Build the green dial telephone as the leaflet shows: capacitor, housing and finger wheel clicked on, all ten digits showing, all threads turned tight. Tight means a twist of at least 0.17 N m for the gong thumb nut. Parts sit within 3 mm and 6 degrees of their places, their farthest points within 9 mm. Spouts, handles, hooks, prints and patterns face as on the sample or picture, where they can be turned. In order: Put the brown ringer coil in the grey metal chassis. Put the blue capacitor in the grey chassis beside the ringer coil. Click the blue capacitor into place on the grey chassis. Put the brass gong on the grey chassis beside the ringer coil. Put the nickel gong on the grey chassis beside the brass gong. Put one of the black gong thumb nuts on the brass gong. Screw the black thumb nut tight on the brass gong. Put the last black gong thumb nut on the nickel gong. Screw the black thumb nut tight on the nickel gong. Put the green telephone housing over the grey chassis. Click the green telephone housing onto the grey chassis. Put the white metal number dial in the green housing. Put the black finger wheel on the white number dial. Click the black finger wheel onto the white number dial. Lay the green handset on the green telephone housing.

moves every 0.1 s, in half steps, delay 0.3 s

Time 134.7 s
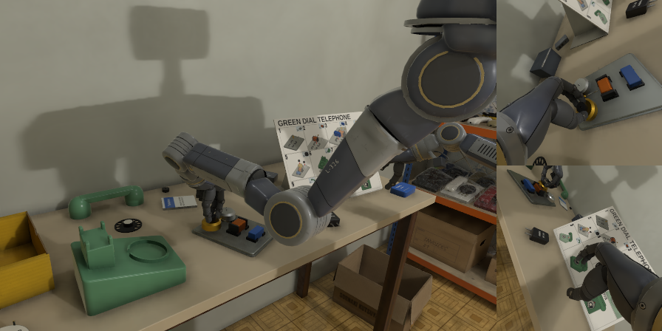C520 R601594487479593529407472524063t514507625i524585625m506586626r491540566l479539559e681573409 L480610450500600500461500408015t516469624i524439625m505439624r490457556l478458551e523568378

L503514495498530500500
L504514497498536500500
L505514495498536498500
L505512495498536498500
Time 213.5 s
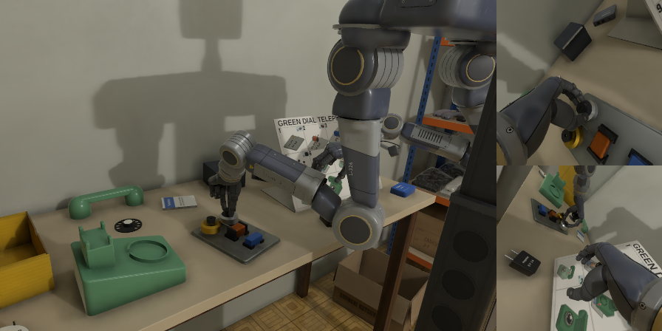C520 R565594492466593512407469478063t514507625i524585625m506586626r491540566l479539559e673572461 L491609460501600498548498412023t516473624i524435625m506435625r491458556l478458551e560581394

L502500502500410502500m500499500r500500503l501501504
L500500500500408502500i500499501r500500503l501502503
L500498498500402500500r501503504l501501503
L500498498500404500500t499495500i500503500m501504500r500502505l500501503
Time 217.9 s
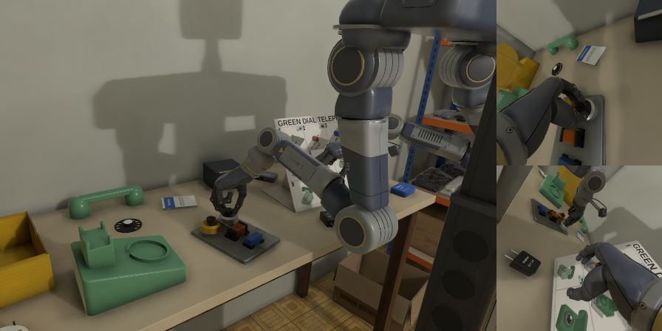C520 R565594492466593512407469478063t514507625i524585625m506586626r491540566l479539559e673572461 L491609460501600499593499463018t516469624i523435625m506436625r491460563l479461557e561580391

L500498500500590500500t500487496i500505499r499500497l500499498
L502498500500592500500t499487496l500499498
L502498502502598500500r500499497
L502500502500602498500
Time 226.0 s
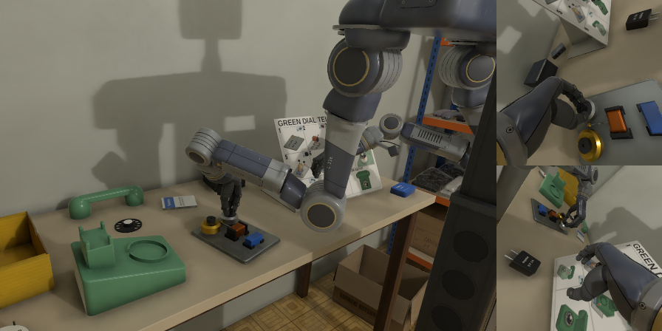C520 R565594492466593512407469478063t514507625i524585625m506586626r491540566l479539559e673573461 L491609460500600500459500409018t517470624i524438625m506438625r490458556l478458550e544581414

L502498500498480500500t500503500i500496500m500495500
L502498500498458500500t500503499i500496500
L502500498500432500500m500497500r500501500
L502500498500412500500
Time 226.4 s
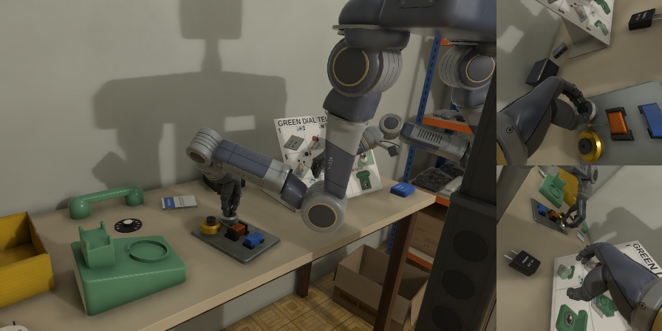C520 R565594492466593512407469478063t514507625i524585625m506586626r491540566l479539559e673573461 L491609460500600500466500406024t517474625i524435625m506435625r490458556l478458551e545582413

L504500497500406502500i500498500m500499500r500501502l501501502
L502498498500406502500t499500500i500498500r500499504l500501503
L502498500500408502500m500499501r500501506l501502505e539488446
L502500502500412502500r500501503l500501504e529492472
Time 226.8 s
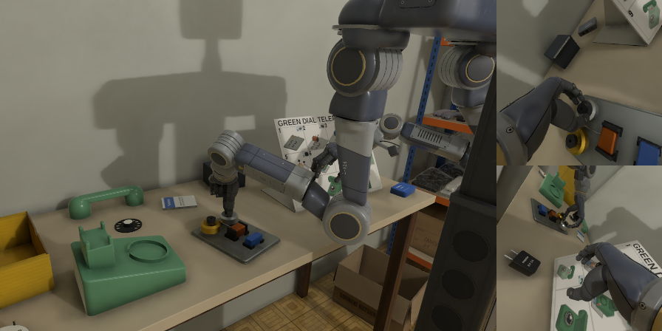C520 R565594492466593512407469478063t514507625i524585625m506586626r491540566l479539559e673572461 L491609460501600499526499404029t517476624i524432625m506432625r490459557l478459552e558582399

L500500500500414500500r500500502l500500503
L500498500500414500500t499500501r500500502l500500502
L502498500500420502500
L500498498500434502500r500500502l501500501
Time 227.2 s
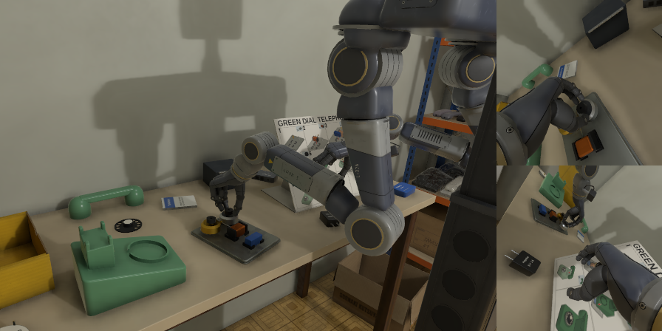C520 R565594492466593512407469478063t514507625i524585625m506586626r491540566l479539559e673573461 L491609460501600499581499442030t516476624i524431625m506431626r490459562l478460557e564580391

L498498498500452500500r500500502l501500501
L500500498500476500500r500500502
hold
Lr500500501l500501501
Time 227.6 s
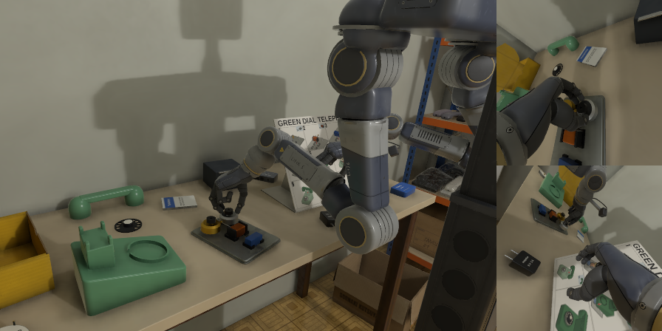C520 R565594492466593512407469478063t514507625i524585625m506586626r491540566l479539559e672573461 L491609460500600499599500485030t515476625i524431625m506431626r490459564l478460558e560581393

hold
hold
L500498498
Lt500494500i500504500m500505500
Lt500493500i500505500
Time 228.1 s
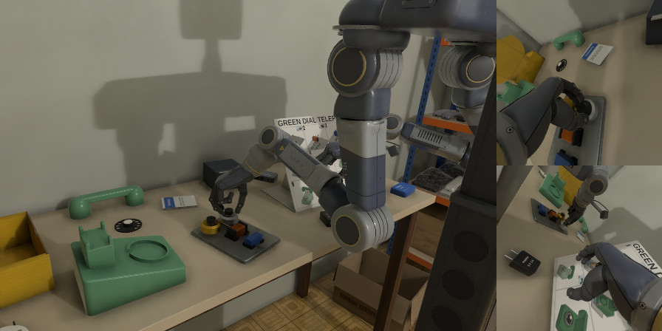C520 R565594492466593512407469478063t514507625i524585625m506586626r491540566l479539559e673573461 L491609460500600499600500491030t515476625i524431625m506431626r490459566l479461559e558581395

Li500505500m500506500
L502500498t500494500i500505500m501506500
Lt500500499i500505500m501506500
Li500505500m500501499
Lt500490497i499503499m499505497
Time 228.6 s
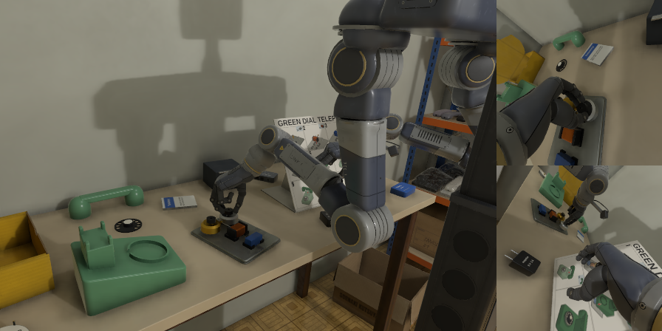C520 R565594492466593512407469478063t514507625i524585625m506586626r491540566l479539559e673573461 L491609460500600499600500491020t515471625i524436625m506436626r490459566l479461559e558581394

L502500498t501477493i498507497m499509495r500500498l500499498
Lt503467488i498512495m499514494r500500497l501500497
Lt502474491i498510496m500512495l501499497
Lt501477492r500500497l501499497
Li498510497r500500497
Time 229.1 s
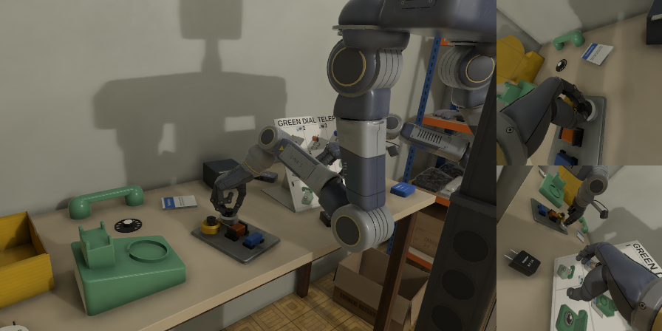C520 R565594492466593512407469478063t514507625i524585625m506586626r491540566l479539559e673573461 L491609460500600499600500491016t516469624i524438625m506438625r490459564l479461558e559581394

L500498498500502500500l500500498
Lt501475491r500500497l500500498
Lt501477492l500500498
Lt501475491r500499497l500499498
Lt501472489i498512495m499514494l500499498
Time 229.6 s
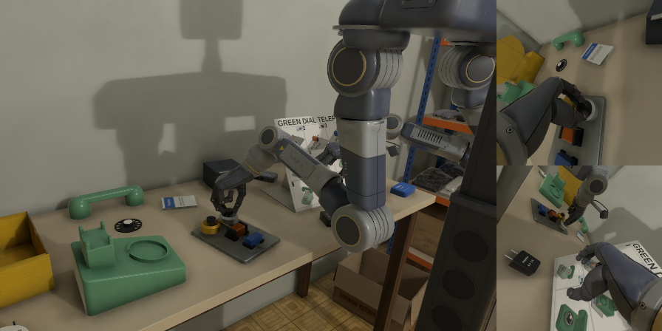C520 R565594492466593512407469478063t514507625i524585625m506586626r491540566l479539559e673573461 L491609460500600499599500490016t516469625i523438625m507438625r490460560l479460555e559581394

Lt501474490i498511496m499513495
L500504498500502500500t501471488i498513495m499515493r499499498
L500508498500506500500t502468487i498514495m499516493l500499499
L502512498502518500500r499499499
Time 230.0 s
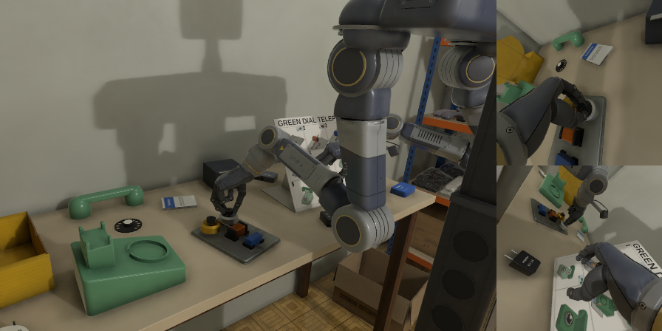C520 R565594492466593512407469478063t514507625i524585625m506586626r491540566l479539559e673573461 L491609460500600499599500490016t516469625i523439625m507438625r490459557l478459552e559581394

L502514498500530500500i498513495r500499499
L501514496500534498500t502468486
L499512496500536498500
L499512496498536498500
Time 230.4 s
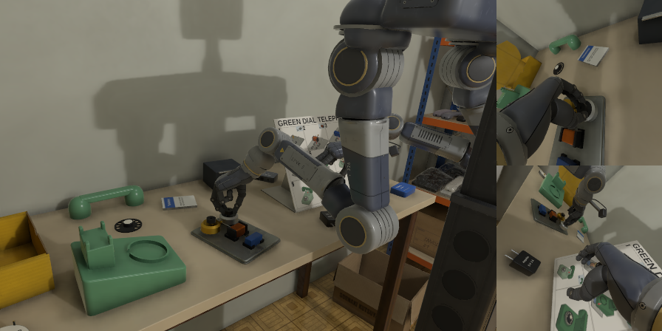C520 R565594492466593512407469478063t514507625i524585625m506586626r491540566l479539559e673573461 L491609460500600500598501480015t516469625i524439625m506438625r490458556l478458551e560581393

L500510498498532498500
L500510498500520498500
hold
hold
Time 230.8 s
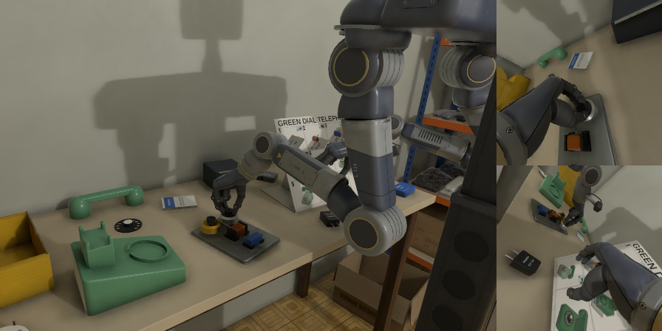C520 R565594492466593512407469478063t514507625i524585625m506586626r491540566l479539559e673573461 L491609460500600499588500453015t516469625i524440625m506438625r490457556l478458551e563580391

L500512498500502500500
L500512498500516500500
L499512496498528498500
L500512498498534498500
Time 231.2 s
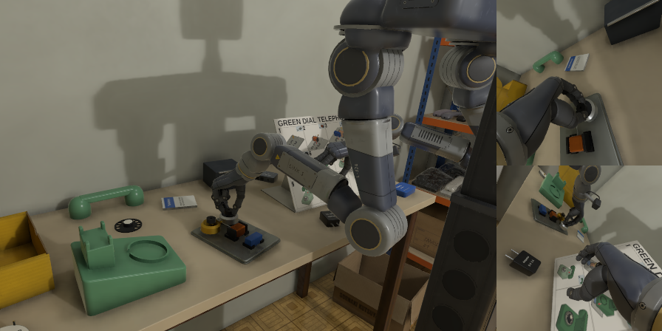C520 R565594492466593512407469478063t514507625i524585625m506586626r491540566l479539559e673573461 L491609460500600500586500450015t516469625i524440624m506438625r490457556l478458551e564580391

L500512498500536498500
L500512498500536498500
L500510498500532498500
L500510498500520498500
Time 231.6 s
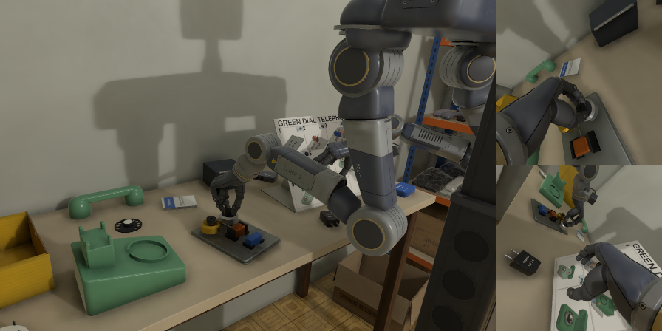C520 R565594492466593512407469478063t514507625i524585625m506586626r491540566l479539559e673573461 L491609460500600500574500433015t516469625i524440624m506438625r490457556l478458551e564580391

hold
hold
L500510498500504500500
L498510498500516500500
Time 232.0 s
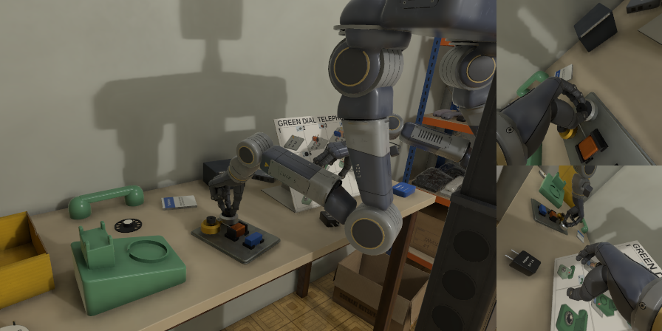C520 R565594492466593512407469478063t514507625i524585625m506586626r491540566l479539559e673573461 L491609460500600500561500420015t516469625i524440624m506438625r490457556l478458551e563581393

L498512498500528498500
L498510498498534498500
L500510498498534498500
L500512498500534498500
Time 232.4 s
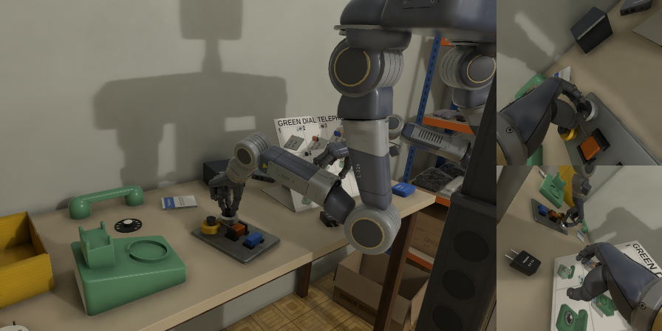C520 R565594492466593512407469478063t514507625i524585625m506586626r491540566l479539559e673573461 L491609460500600500551500414015t516469624i524440624m506438625r490457556l478458551e562581395

L500512498500534498500
L500512500500522500500
hold
hold
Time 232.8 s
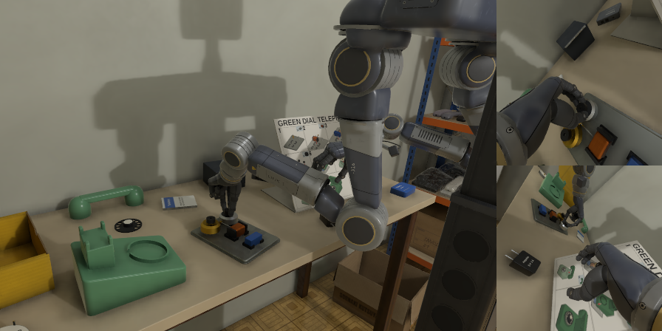C520 R565594492466593512407469478063t514507625i524585625m506586626r491540566l479539559e673573461 L491610460500600500528500404015t516469624i524440625m506438625r490457556l478458551e558582399

L500512498500504498500
L500512500500516498500
L500512500498528498500t500468486i498512496m499514494
L500510500498534498500
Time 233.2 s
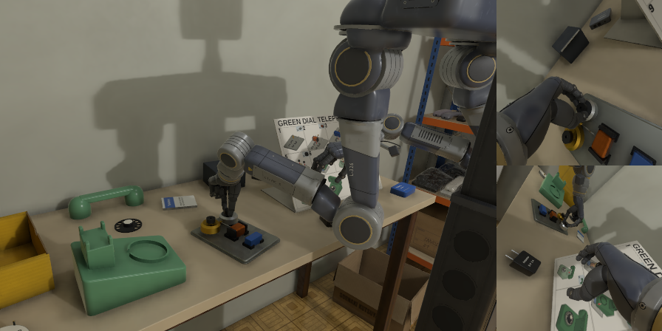C520 R565594492466593512407469478063t514507625i524585625m506586626r491540566l479539559e673573461 L491610460499600500524500403015t516469624i524440624m506438625r490457556l478458551e558582399

L500510500500536498500
L500510500500536498500
L500510500500532498500
L500510500500520498500
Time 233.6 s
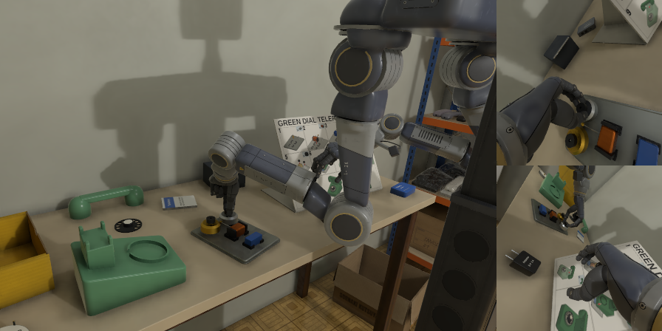C520 R565594492466593512407469478063t514507625i524585625m506586626r491540566l479539559e673573461 L491610460500600500504500400015t515469624i524440625m506438625r490457556l478458551e554582403

hold
L500510500500502500500
hold
L500510500500502500500
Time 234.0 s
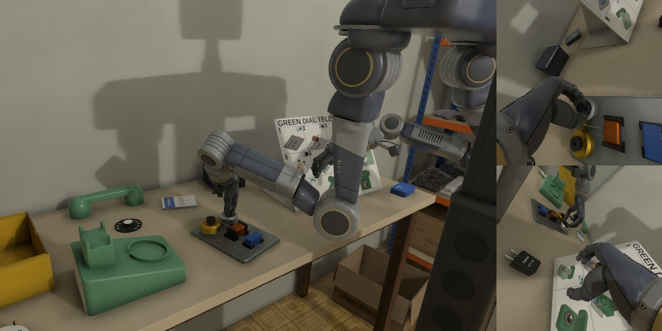C520 R565594492466593512407469478063t514507625i524585625m506586626r491540566l479539559e673573461 L491610460500600500485500401015t515469624i524440625m506438625r490457556l478458551e549582408

L500510502500512498500
L500510502498522498500
L500510502498526500500
L500510502500526500500
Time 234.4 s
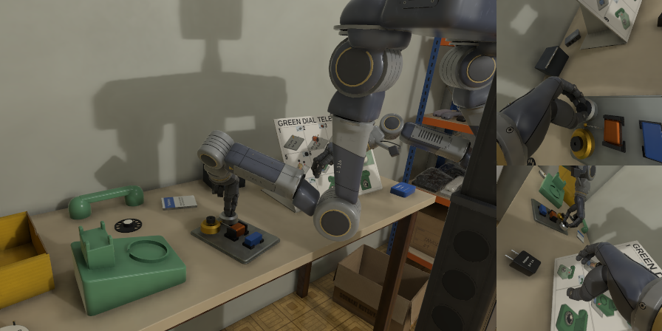C520 R565594492466593512407469478063t514507625i524585625m506586626r491540566l479539559e673573461 L491610460500600500482500402015t515469624i524440625m506438625r490457556l478458551e549582408

L500510502500526498500
L500510502500524498500
L500510502500516498500
hold
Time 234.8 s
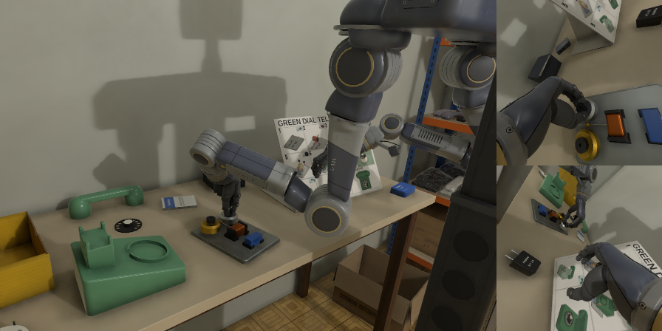C520 R565594492466593512407469478063t514507625i524585625m506586626r491540566l479539559e673573461 L491610460500600500464500407015t516469624i524440625m506438625r490457556l478458551e544582412

hold
L500502500500500500500t500475491i498509497m500511496
L500504502t500491498i499503499m500504499
L500504502t500501500i500499500m500499500
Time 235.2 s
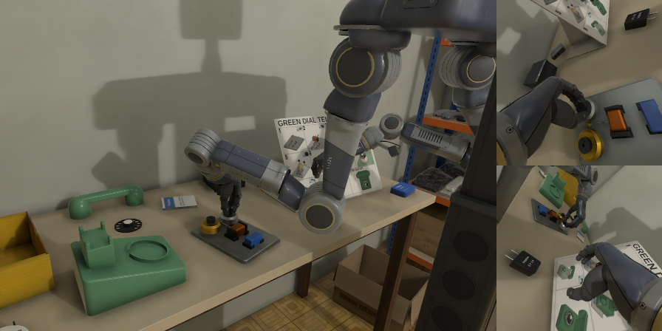C520 R565594492466593512407469478063t514507625i524585625m506586626r491540566l479539559e673573461 L491610460500600500458500409015t516469624i524440625m506438625r490457556l478458551e543582413

L502500502500498500500t500502500i500498500m499498500
L502500500500480500500t500502500i500497500m500497500
L502502500500458500500t500503500i500496500m500496500
L502500500500430500500t499506499i500493500m500494500r500500503l501502503
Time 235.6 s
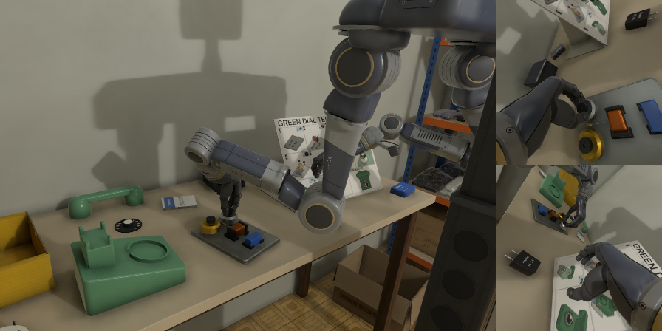C520 R565594492466593512407469478063t514507625i524585625m506586626r491540566l479539559e673573461 L491609460500600500458500409018t516471625i524438625m506437625r490457556l478458551e543582413

L502498498500410500500t499505499i500495500r500501503l500501503
L502498498500402502500t499502500r500502507l501502506
L502500500500402502500r500501503l500501503
L502500500500406502500r500500502
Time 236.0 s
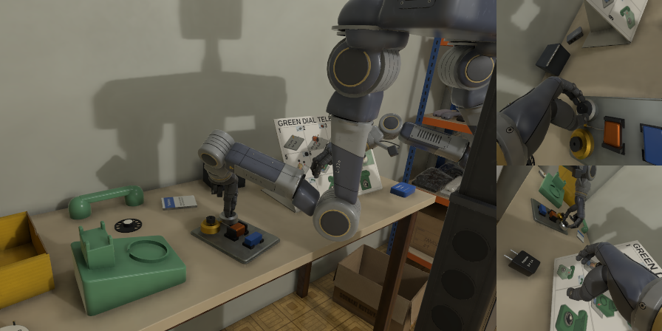C520 R565594492466593512407469478063t514507625i524585625m506586626r491540566l479539559e673573461 L491610460501600499507499400030t515476624i524432625m506431625r490458558l478459553e554582404

L502498500500410502500t500499500i499499501r500500502l501501503
L502498500500414502500l501501503
L500500500502414500500
L500500500502420500500r500500502
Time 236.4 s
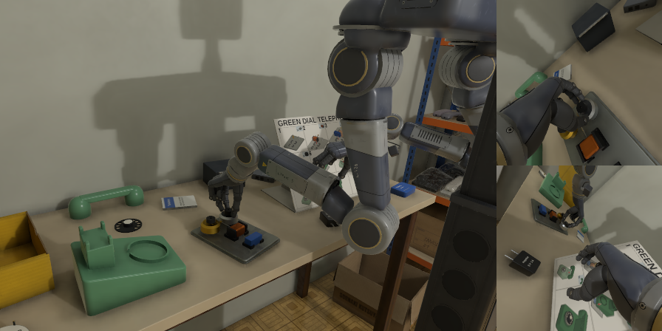C520 R565594492466593512407469478063t514507625i524585625m506586626r491540566l479539559e672573461 L491610460500600499566499424031t515476625i524431625m506430625r490459561l478460556e562581394

L500498500500434502500r500500502l500500501
L500498498498454502500
L500498498500478500500
Lr500501501
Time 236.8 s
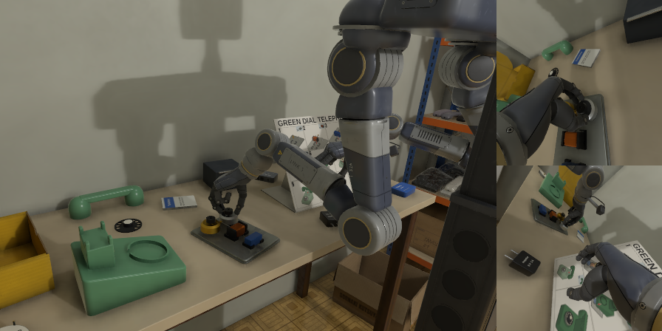C520 R565594492466593512407469478063t514507625i524585625m506586626r491540566l479539559e672573461 L491609460500600500598500481031t515476625i523430626m506430625r490459565l479461559e560581393

hold
hold
L501500496
Lt500495500i500506500m500504500
Lt500494500i500507500m500505500
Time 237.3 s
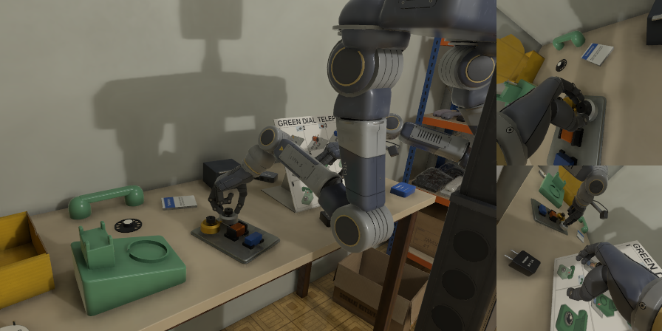C520 R565594492466593512407469478063t514507625i524585625m506586626r491540566l479539559e673573461 L491609460500600500600500491031t515476625i523430626m506430625r490460566l479461560e558581394

Li500507500m500505500
Lt500495500i500507500m500505500
L502498498t500495500i500502499m500505500
Lt500500499m500505500
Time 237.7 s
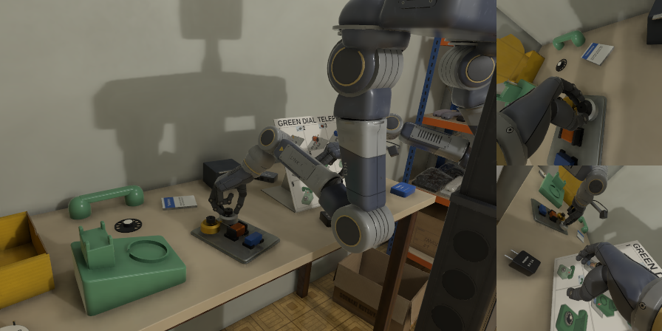C520 R565594492466593512407469478063t514507625i524585625m506586626r491540566l479539559e673573461 L491609460500600500600500491024t515473625i523434626m506433625r490460566l479461560e558581394

L502500498t500497499i500506498m500501499
Lt501486496i499512497m500505497r500499499l500499499
Lt502477492i498516496m500509495r500500497l501500497
Lt502476492m500510496
Lr500500497l501499497
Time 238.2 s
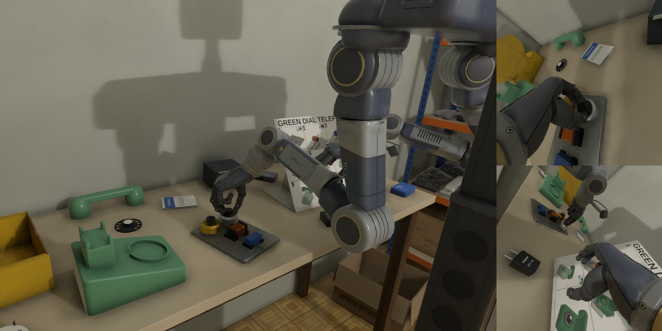C520 R565594492466593512407469478063t514507625i524585625m506586626r491540566l479539559e673573461 L491609460500600500600500491018t515470624i525437626m506438625r490460566l479461559e558581394

L502498498500502500500i497515495r500500497l501500497
Lt502476492m499510496r500500497
Lt503476491r500500497l500500498
Lt503475490i496515494r500500497l500500498
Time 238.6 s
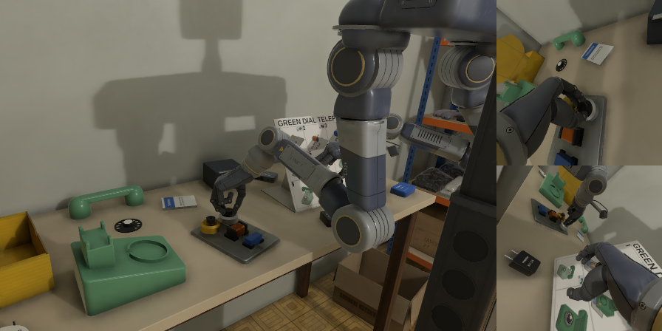C520 R565594492466593512407469478063t514507625i524585625m506586626r491540566l479539559e673573461 L491609460500600500600500490015t515468624i525438626m506439625r490460562l479460556e559581394

Li496516494m500510495l500500498
Lt503474490r500499498l500499498
Lm500511495
L500502498500502500500t503473489i496517494r499499498
L500508498500508500500r499499499l500499499
L502512498500518500500t504470487i496518493m500512494
